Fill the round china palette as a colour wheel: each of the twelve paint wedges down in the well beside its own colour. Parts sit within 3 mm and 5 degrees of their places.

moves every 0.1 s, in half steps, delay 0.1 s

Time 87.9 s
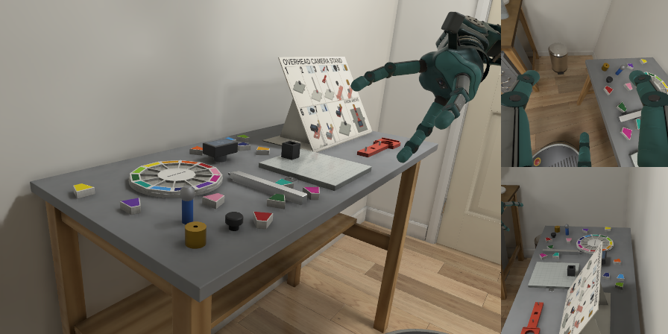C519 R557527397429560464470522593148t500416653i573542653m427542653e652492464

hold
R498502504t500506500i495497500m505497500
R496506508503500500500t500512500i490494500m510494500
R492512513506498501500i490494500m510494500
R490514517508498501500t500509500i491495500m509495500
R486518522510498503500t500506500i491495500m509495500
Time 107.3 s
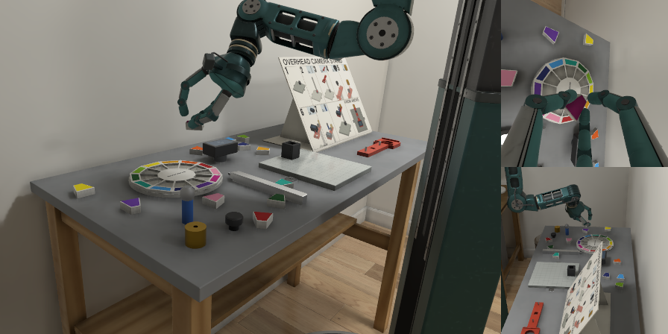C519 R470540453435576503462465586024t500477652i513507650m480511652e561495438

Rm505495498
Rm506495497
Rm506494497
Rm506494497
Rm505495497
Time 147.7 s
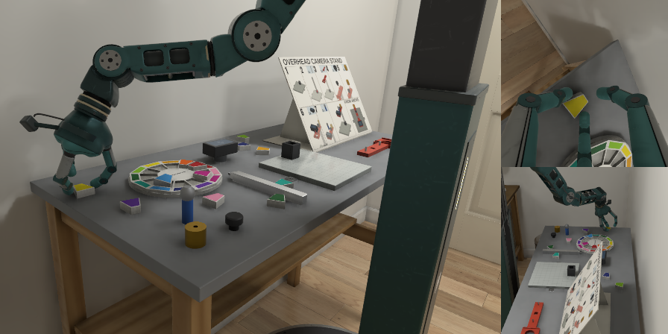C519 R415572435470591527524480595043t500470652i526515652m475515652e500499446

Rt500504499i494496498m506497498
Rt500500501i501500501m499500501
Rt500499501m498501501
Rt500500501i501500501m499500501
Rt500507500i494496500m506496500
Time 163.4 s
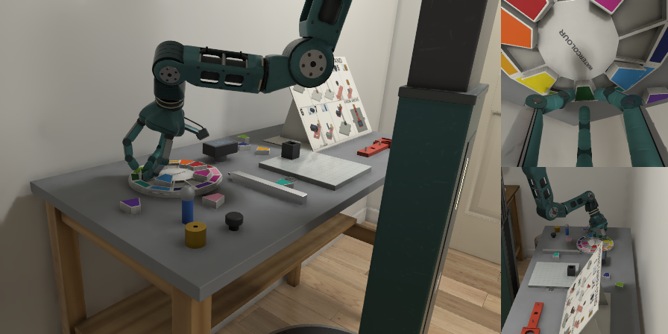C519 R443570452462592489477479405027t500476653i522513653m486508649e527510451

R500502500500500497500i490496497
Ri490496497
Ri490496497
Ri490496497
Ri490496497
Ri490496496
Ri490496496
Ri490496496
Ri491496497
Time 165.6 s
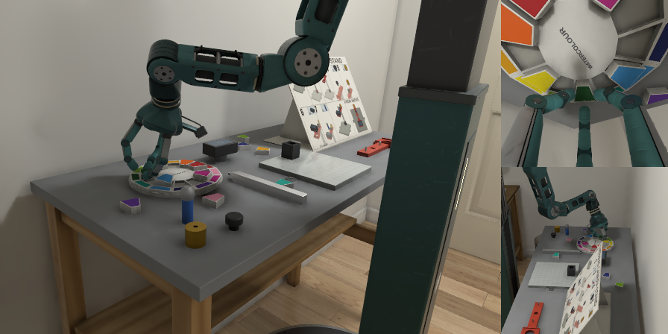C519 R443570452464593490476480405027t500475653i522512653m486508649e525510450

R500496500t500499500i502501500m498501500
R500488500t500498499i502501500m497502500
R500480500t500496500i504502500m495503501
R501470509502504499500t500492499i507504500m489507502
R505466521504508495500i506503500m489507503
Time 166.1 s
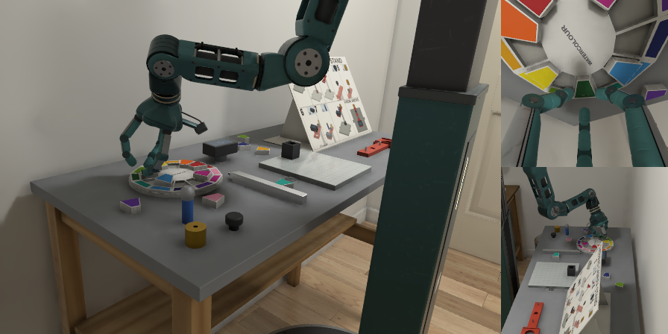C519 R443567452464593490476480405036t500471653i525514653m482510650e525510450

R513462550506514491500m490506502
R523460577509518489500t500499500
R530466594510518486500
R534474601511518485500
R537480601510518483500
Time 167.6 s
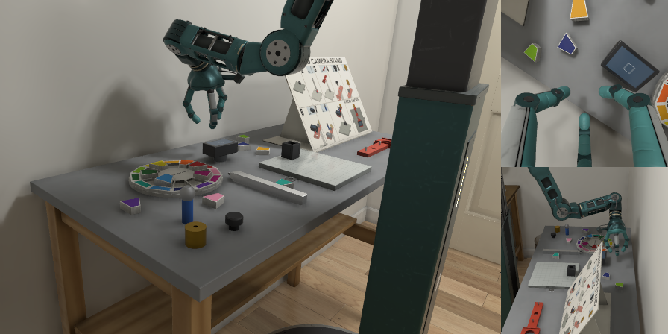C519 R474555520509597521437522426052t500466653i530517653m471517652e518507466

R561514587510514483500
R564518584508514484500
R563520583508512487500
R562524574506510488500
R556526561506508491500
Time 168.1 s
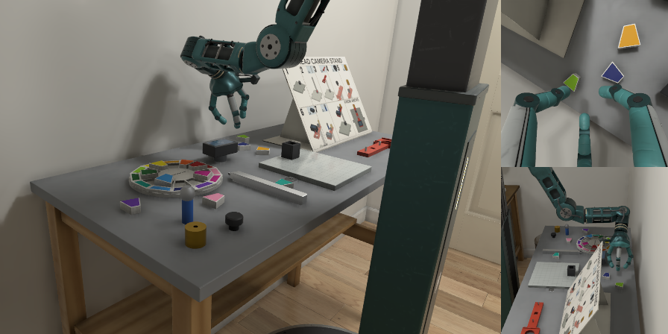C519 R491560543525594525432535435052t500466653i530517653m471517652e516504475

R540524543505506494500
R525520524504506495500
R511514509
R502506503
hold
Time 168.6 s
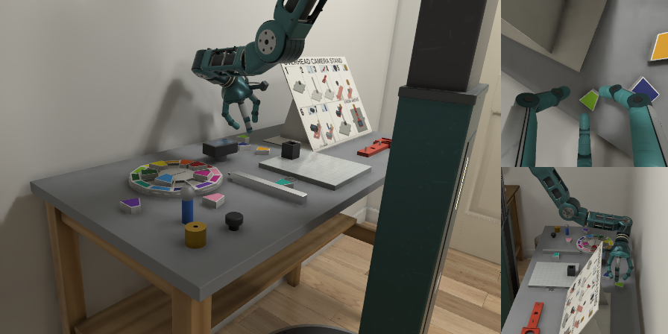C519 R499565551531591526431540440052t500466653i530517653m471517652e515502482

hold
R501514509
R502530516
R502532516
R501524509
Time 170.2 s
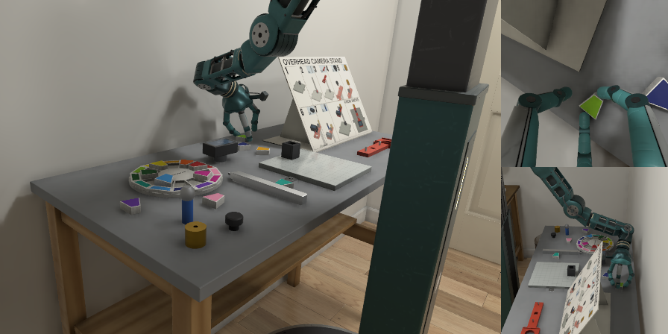C519 R499572554531591527431541440043t500471653i526515653m474515653e512498486

R500502500t500502499i495497498m505497498
Rt500502497i491495495m509495495
R500496500t500505497i489493494m511493494
R498486497
R486474483502496499500
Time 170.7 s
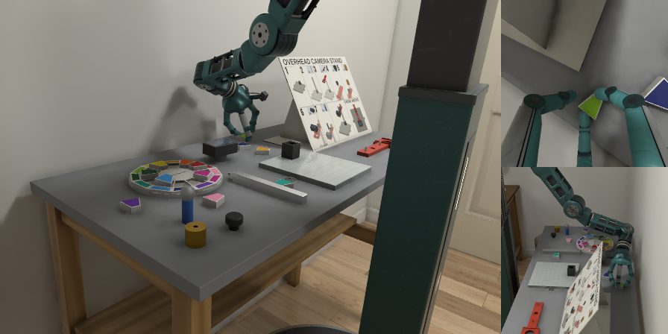C519 R499572554531591527431541440034t500479650i524514652m476514652e512498486

R470468465503490498500
R454462445503486498500
R440462430502486499500
R435466421500484500500
R432472418500482500500
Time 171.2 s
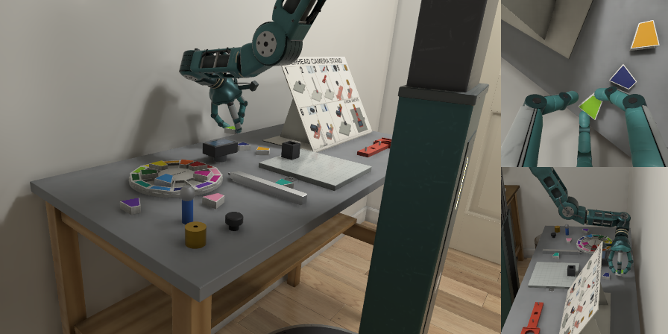C519 R488563542529590532438543434033t500480650i524514652m476514652e514503477

R432476418501480502500
R434478417500478503500
R436482416501478504500
R436486413501478504500
R439490411501478504500
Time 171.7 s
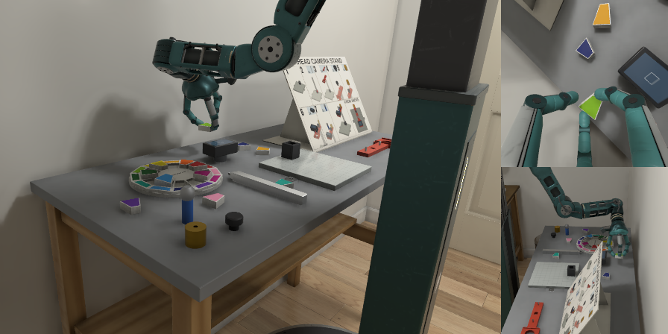C519 R471557520521590537450543424033t500480650i524514652m476514652e513505465

R441494410501476504500
R444498407501476504500
R447502405499476506500
R451506403499478506500
R455510402498480504500
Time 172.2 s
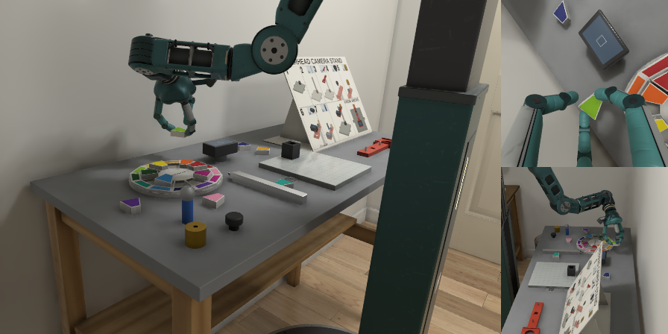C519 R456557496508591541466542416033t500480650i523514652m476514652e511505456

R460514401500482503500
R464518401501484504500
R474520408499486506500
R482522419498490504500
R490522441500492503500
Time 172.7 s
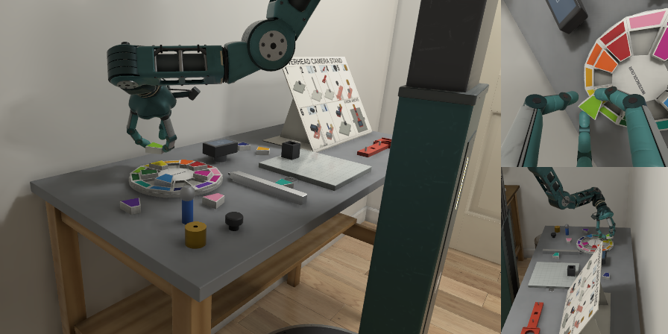C519 R447561471499591542477541412033t500480650i523514652m476514652e507503446

R494522457500494503500
R497514478
hold
R501500502
hold
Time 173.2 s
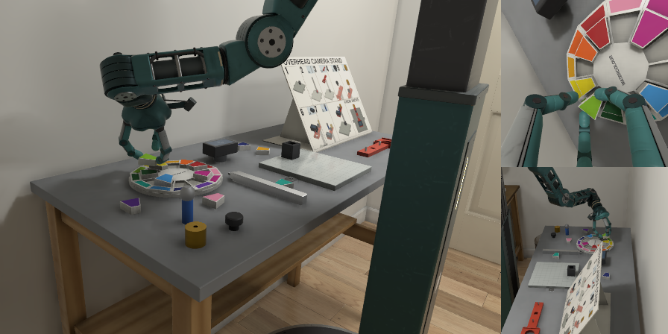C519 R446564463496590542479541411033t500480650i523514652m476514652e505501441

hold
hold
R500500500
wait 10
R501512502497500500500
R501522502493500500500
R501524502
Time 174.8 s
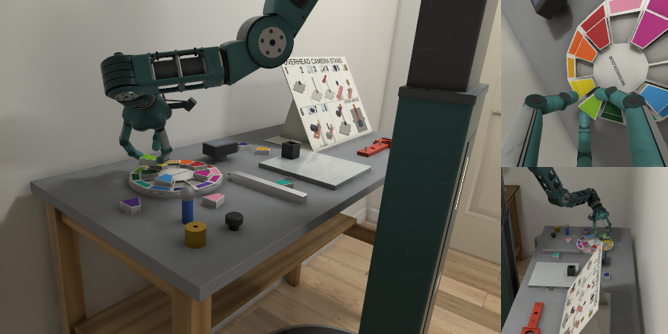C519 R446565464497591542479540411033t500480650i523514652m476514652e505502442

R503516500
R504510499
R506506498499500496500
R502506499497500485500
R493506500497500478500
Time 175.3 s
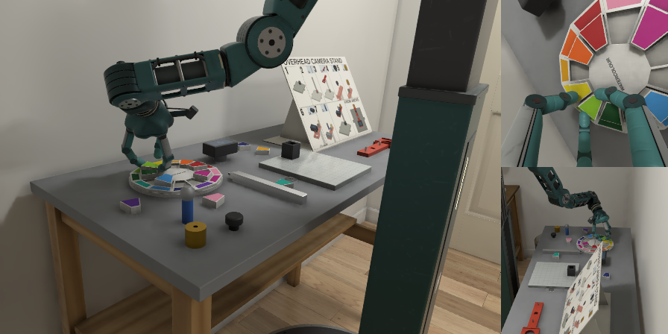C519 R447569464497592539480538410033t500480650i524514652m476514652e505501442

R494504502497500482500
hold
hold
hold
hold
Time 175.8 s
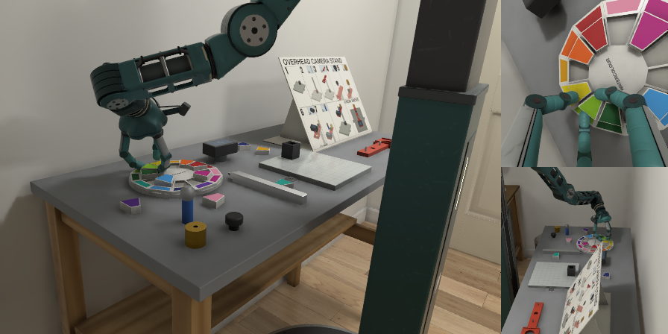C519 R446570464508592538484538409033t500480650i524514652m476514652e498497441

hold
hold
hold
hold
hold
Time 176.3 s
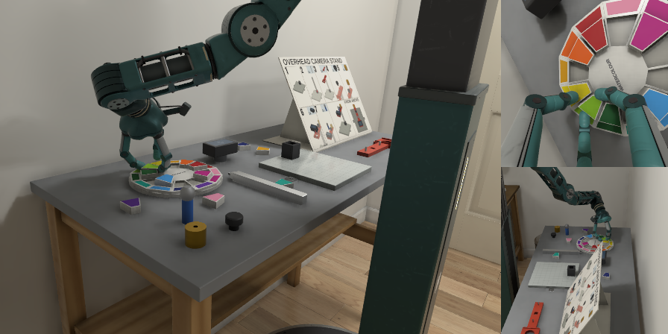C519 R447570464507592538484538409033t500480650i524514652m476514652e498497441

hold
hold
hold
hold
hold
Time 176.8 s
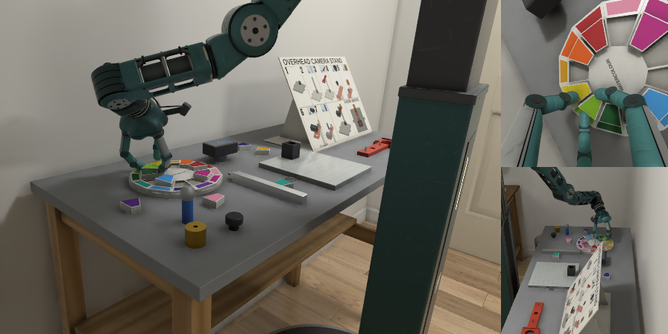C519 R447570464507592538484538409033t500480650i524514652m476514652e498497441

hold
hold
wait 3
Rt500499500i491495496m509495496
R500498500t500494501i496498498m504498498
Rt500488502i503502500m497502500
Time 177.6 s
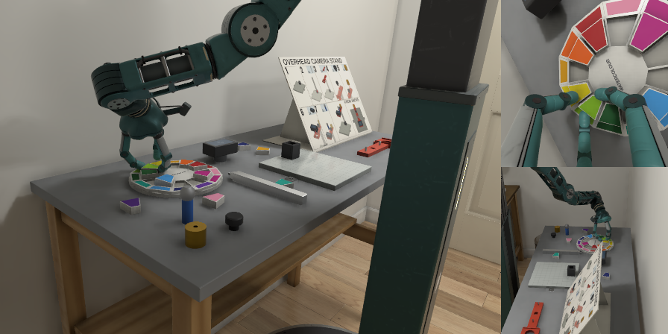C519 R447570464507592538484538409034t500480650i524514652m476514652e498497441

R500496500t500487503i506503501m495503501
Ri506503501m494503501
R500496500
Ri502501500m498501500
R500496500
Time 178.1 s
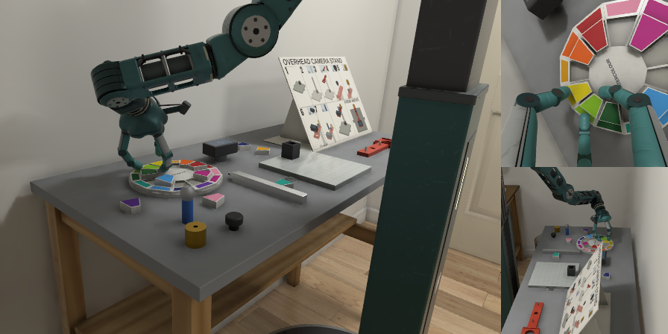C519 R446569464507592538484538409052t500466653i530517653m470517652e498497441

R500488500
R500480503499502498500
R504474519495504496500
R508472543492508496500
R517472569487510495500
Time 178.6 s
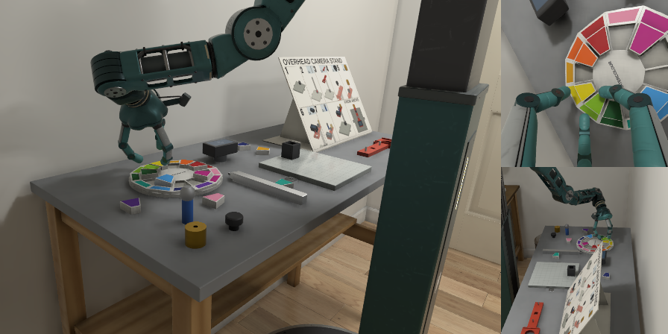C519 R447565466510593535482537409052t500466653i530517653m470517652e500498442

R525472588483512493500
R535476595480512492500
R543480595478510493500
R550484592477510492500
R554486590475510493500
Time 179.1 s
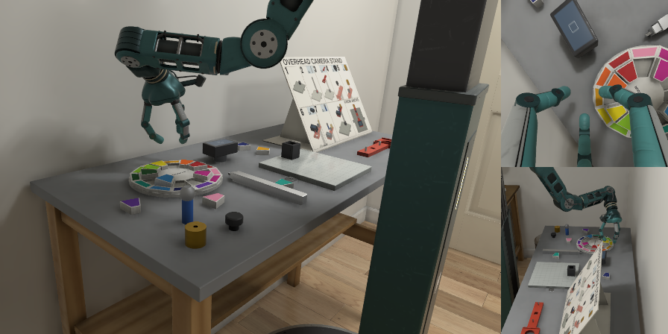C519 R455559488518597517475521406052t500466653i530517653m470517652e506503455

R559490583475510493500
R565494581474510491500
R570498578474508491500
R574500573474508491500
R577504568475506493500
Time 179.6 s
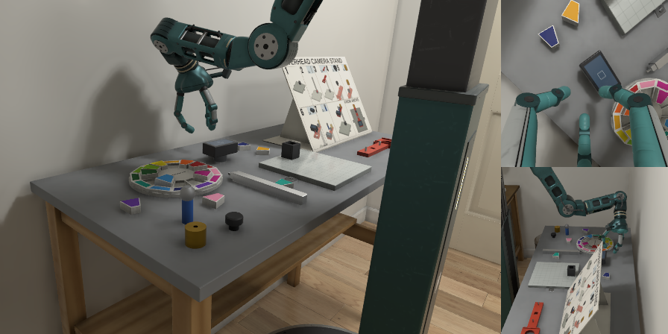C519 R472557509525596492468501405052t500466653i530517653m470517652e511504468

R582508564477506495500
R586512559478504493500
R584516553478502493500
R577518546481500494500
R569520535484500494500
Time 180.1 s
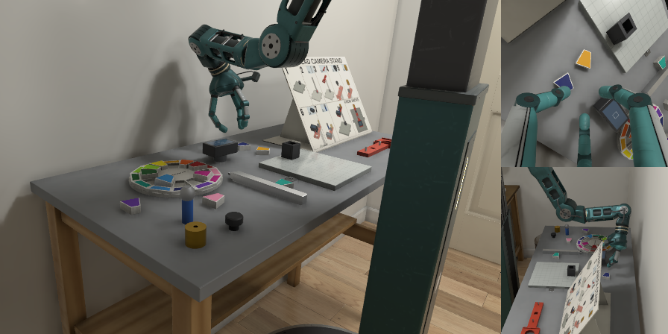C519 R494560523530591471464482409052t500466653i530517653m470517652e517504478

R551522523488498496500
R532522514490498497500
R515514507
R504506502499500498500
hold
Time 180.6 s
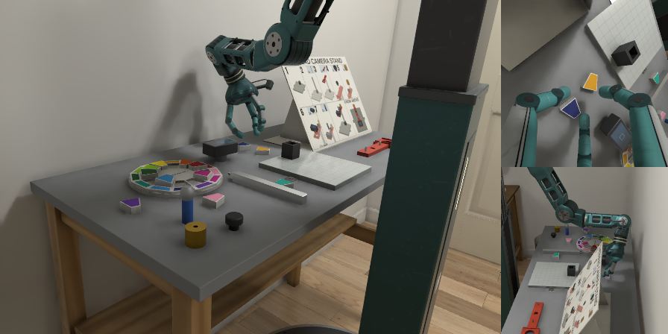C519 R503564528533587463464475410052t500466653i530517653m470517652e520503483

hold
R481516491
R465532485
R470534489
R484526499
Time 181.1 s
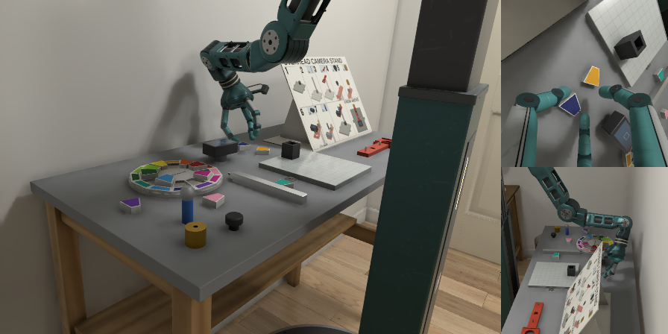C519 R499569526533587463464475410052t500466653i530517653m470517652e518502484

R497518502
R500510503
R501504502
R500502500
hold
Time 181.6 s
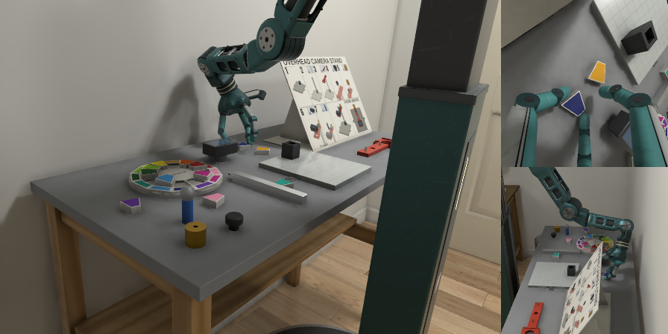C519 R498572526533587463463475410052t500466653i530517653m470517652e516501485

hold
Rt500503500i497499500m502499500
Rt500509500i493496500m507496500
Rt500513500i490494500m510494500
Ri490494500m510494500
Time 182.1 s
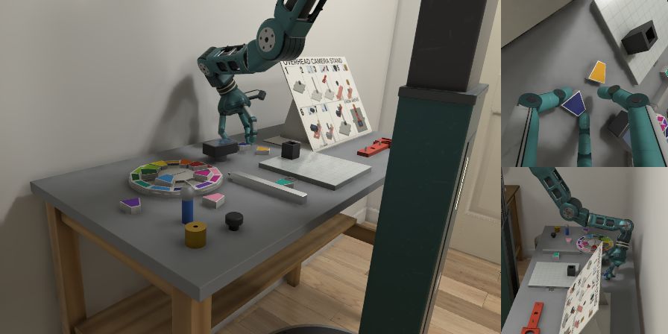C519 R498572526533587463464475410044t500471653i526515653m473515652e516501485

Rt500500499i495497500m499500500
Rt500504498i499499499m503498498
Rt500508497i497498498m508496497
Rt500510497i495497497m511494496
R500498500
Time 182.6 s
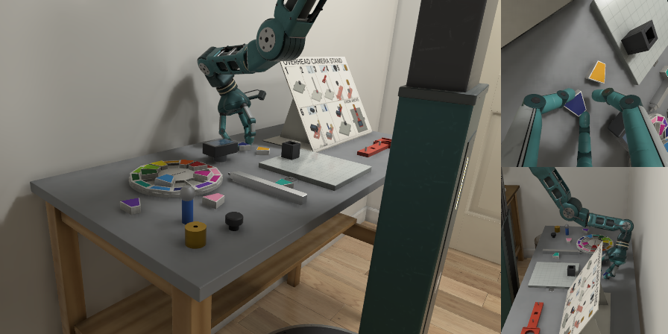C519 R498572526533587463464475410035t500475653i519511651m474515653e516501485

R500490500
R500482500
R497480500501508504500
R494480499503514510500
R484476499503522518500
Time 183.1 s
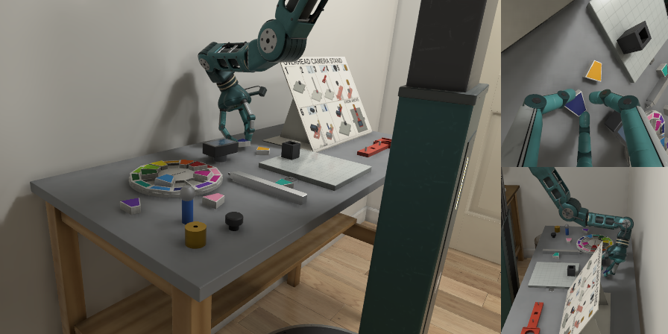C519 R498569526530588462461475411032t500475653i515509650m474515653e517501485

R475474496502528520500
R461476493503530522500
R453480489503530522500
R449482487501532522500
R447484484501532522500
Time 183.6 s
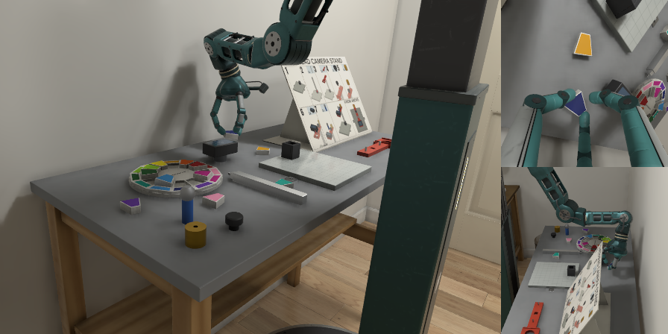C519 R488563525503592461446469422032t500475653i515509650m474515653e520503483

R446484482499532520500
R448484478498532521500
R448486475496532522500
R450488474495532521500
R450488471494532519500
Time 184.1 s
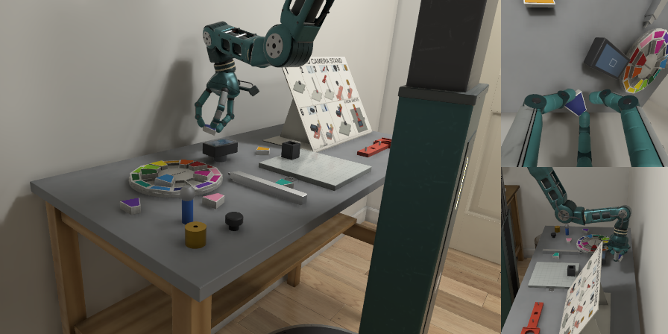C519 R473559519475589463433456440032t500475653i515509650m474515653e520504481

R454488469492532520500
R457488467491532519500
R460488467490534517500m511495496
R463490465487534516500m511495496
R465492464486534515500m511495496
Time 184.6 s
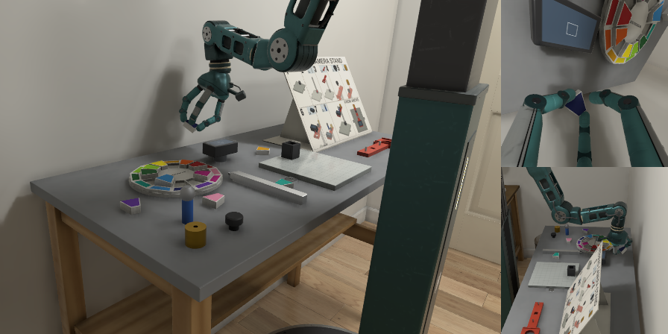C519 R461556511451581468427441465032t500475653i515509650m474515653e522506477

R468492459482532513500m511495497
R470492458482532513500m511495497
R476494456481532511500m511495497
R480496455480532507500t500507498m511495496
R484496453479530505500m512495496
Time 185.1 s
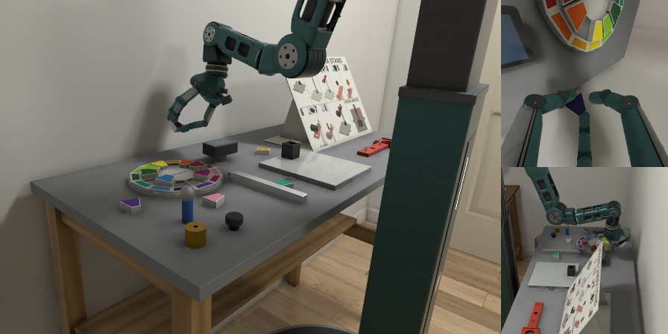C519 R453554500434570474428431497032t500475653i515509650m474515653e526508471

R487498450476530505500m512496496
R492500447475530503500m511496496
R498504445474528498500t500508497m511496496
R502506444473526497500m511496496
R507508444472526495500m511496496
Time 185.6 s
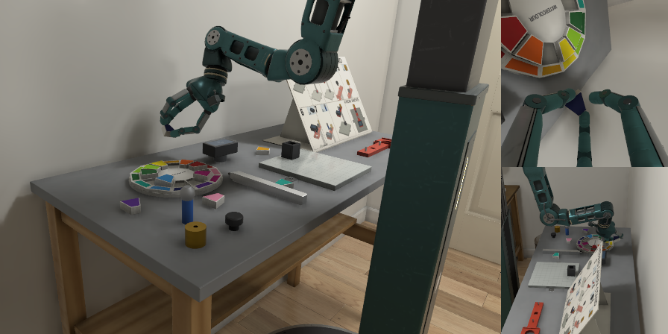C519 R451554487427565478432433530031t500475653i515509650m474515653e532511464

R513512442473524492500m511496496
R517514441473524490500m511496496
R520516442472522488500m511496496
R524518444474520487500m512496496
R519516455477516489500m512496496
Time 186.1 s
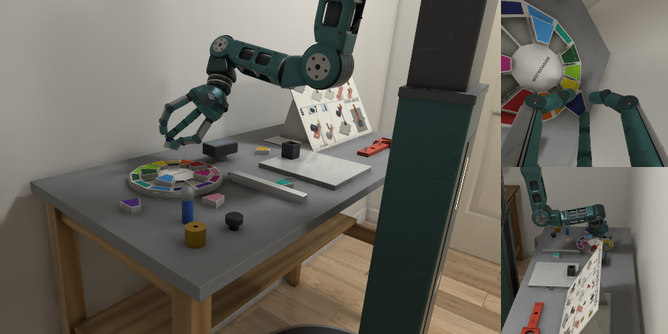C519 R455557472428566479437450559031t500475653i515509650m474515653e539512458

R514510468484510492500m512496496
R507506483491504494500m512496496
Rm512496496
Rm512496496
Rm512496496
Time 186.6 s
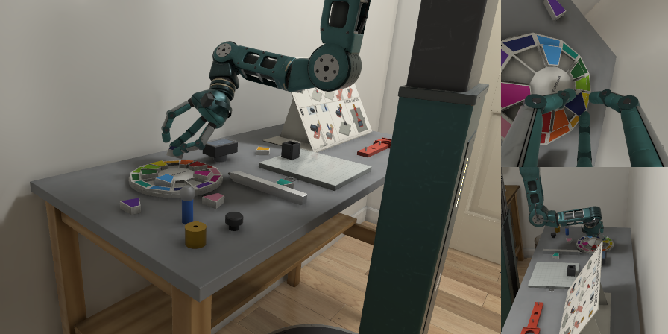C519 R457559466430568477438460568031t500475653i515509650m474515653e542512455

R501498502m512496496
R501490502m512496496e502490499
R500474500m512496496e502474499
R500458500m512496496e500460500
R500448500m512496496e500456500
R500446500m512496496e500456500
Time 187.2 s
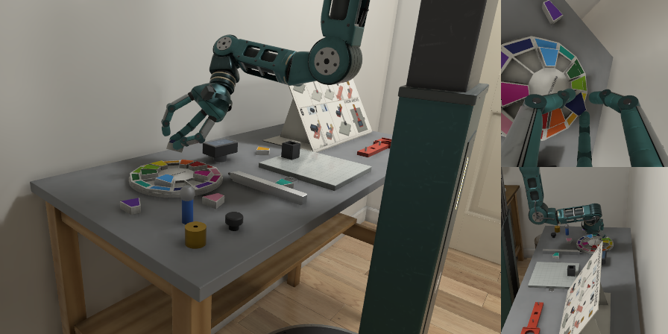C519 R457554466430568477438460568031t500475653i515509650m474515653e542508455

R500452500m512496496e500456500
R500460500m512497496e500456500
R500476500m512497496e500460500
Rm512497496
Rm512497496
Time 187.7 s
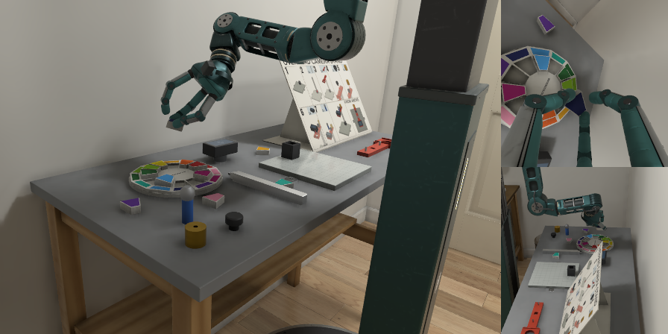C519 R457543466430568477438460568031t500475653i515509650m474515653e542497455

R500500500m512497496
Rm512497496
Rm512497496
R501504492499502498500m512497496
R505518477499502491500m512497496
